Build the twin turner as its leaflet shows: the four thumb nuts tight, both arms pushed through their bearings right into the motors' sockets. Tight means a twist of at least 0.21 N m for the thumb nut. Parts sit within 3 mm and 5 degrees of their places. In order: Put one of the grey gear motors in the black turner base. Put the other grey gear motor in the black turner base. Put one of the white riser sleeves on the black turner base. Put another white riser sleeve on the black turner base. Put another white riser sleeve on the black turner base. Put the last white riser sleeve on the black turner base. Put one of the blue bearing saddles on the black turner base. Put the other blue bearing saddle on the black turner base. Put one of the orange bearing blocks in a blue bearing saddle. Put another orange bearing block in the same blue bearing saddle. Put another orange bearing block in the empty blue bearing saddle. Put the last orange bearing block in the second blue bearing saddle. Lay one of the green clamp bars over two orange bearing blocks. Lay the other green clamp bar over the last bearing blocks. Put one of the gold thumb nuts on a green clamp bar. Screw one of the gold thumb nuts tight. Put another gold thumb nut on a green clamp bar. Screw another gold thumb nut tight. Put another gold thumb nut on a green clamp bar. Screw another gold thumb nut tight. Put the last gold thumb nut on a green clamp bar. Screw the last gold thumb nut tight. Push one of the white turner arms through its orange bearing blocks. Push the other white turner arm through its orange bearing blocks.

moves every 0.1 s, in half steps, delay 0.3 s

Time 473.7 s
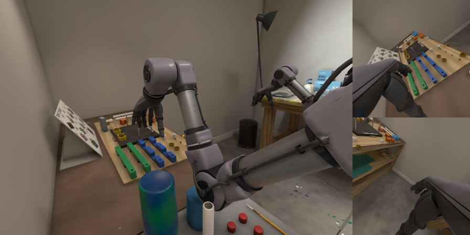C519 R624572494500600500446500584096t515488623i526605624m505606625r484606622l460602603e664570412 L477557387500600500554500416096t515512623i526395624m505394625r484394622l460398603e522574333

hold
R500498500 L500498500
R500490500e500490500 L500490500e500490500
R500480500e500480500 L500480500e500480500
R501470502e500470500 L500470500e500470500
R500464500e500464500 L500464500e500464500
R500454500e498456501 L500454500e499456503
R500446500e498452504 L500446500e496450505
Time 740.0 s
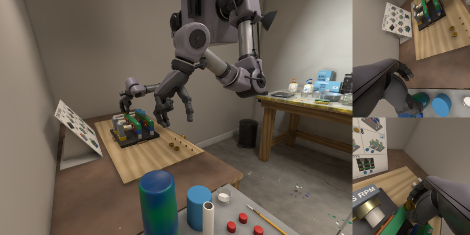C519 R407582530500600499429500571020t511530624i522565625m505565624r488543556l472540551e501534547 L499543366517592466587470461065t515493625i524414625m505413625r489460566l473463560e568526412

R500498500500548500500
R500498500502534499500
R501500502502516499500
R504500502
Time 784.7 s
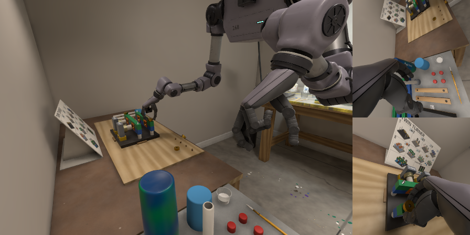C519 R456582490501600501400501506030t515524624i522569625m505569625r489540565l473537558e554531525 L546543328517593466587470461065t515493625i524414625m505413625r489460566l473463560e616526373

Rt504532487i499489495m500491494l500500497
Ri499486495m500488494r500500497
Rt504530488i499483495m500486494r500500497l500500498
Rl500500498
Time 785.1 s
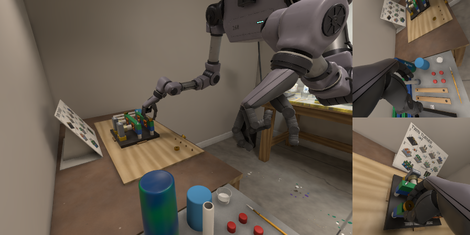C519 R456582490500600501401500489023t515527625i522566625m505564625r489541566l473537559e554530528 L546543328517592466587470461065t515493625i524414625m505413625r489460566l473463560e616526373

Rr500500497l500500498
R497498499500506500500m500487495l500500498
R497498499500524500500r500501497l500501498
R497498499500544500500
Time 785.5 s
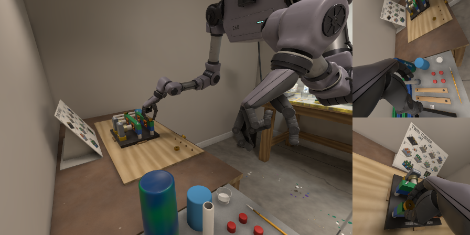C519 R456582490500600501401500489020t514530624i522566625m505564624r489541561l473537556e554530528 L546543328517592466587470461065t515493625i524414625m505413625r489460566l473463560e616526373

R497498499500556500500t506531487r500501498l500501498
R497498499500560500500
R497498499501560502500t508531487r500501498l500501498
R498498501503558501500
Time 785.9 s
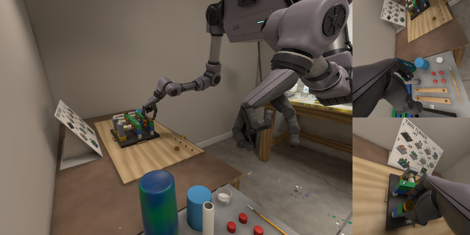C519 R456582490500600501400500500020t513530624i522565625m505564624r488541558l473538553e554531524 L546543328517592466587470461065t515493625i524414625m505413625r489460566l473463560e616526373

R498498501502558499500
R498498501502560499500
R498498501503560501500t510532487i499485495l500501500
R498498501503560501500
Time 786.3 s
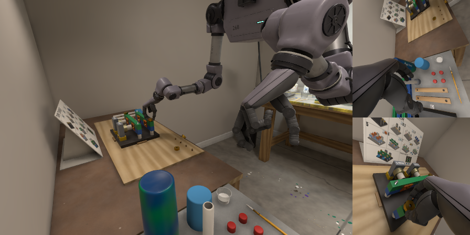C519 R456582490500600500409500541020t512529624i522565625m505564625r488542556l472539551e553533512 L546543328517592466587470461065t515493625i524414625m505413625r489460566l473463560e616526373

R498498501500558500500t512532487m500486494
R499498503500558500500
R503500505502552499500
R505500504503542498500i499488496m500483493
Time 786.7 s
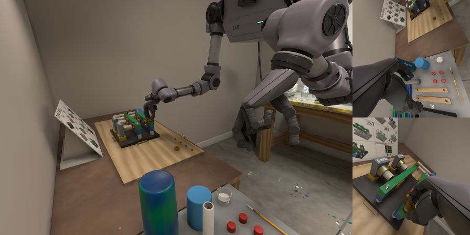C519 R456582490500600500433500574020t510529624i522564625m505565625r488543555l472540551e547534503 L546543328517592466587470461065t515493625i524414625m505413625r489460566l473463560e616526373

R505500504502526499500
hold
hold
hold
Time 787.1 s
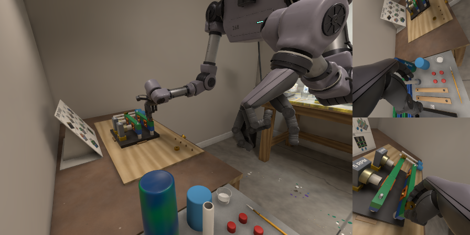C519 R455582490500600500468500595020t514529624i522563625m505567626r488543555l472540551e539532496 L546543327517592466587470461065t515493625i524414625m505413625r489460566l473463560e616526373

Rt504524491i499490496m500487494
Rt501508498i500497499m500495498
Rt500499500i500501500m500501500
hold
Ri500501500m500501500
Rt500500499m500501500
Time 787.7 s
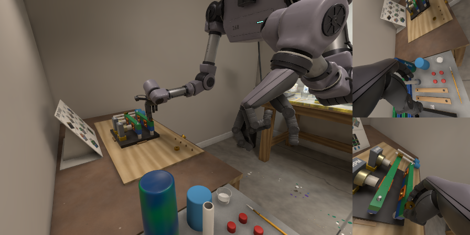C519 R455582490500600500472499596021t517529624i522564625m505566626r488543555l472540551e539532496 L546543328517592466587470461065t515493625i524414625m505413625r489460566l473463560e616526373

Rt500498500i500502500m500503500
Rt499494500i501506500m500505500r500499503l500499502
Rt499494500i501507500m500503500r500498506l500499504
Rt499497500i500505500r500498508l500499504
R500500500500492500500t499500500i500501500l500499505
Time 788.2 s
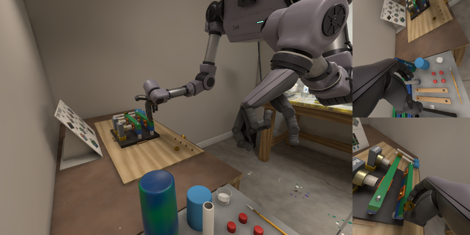C519 R456582490500600501473499596026t517526624i522566625m505568626r488543555l472540551e539532496 L546543328517592466587470461065t515493625i524414625m505413625r489460566l473463560e616526373

R500500500499458498500i500499500r500500504l500499504
R500502500499422498500l500499504
R501502502500402500500i500499500r500500502
R501500502498402501500t500502500m500497499
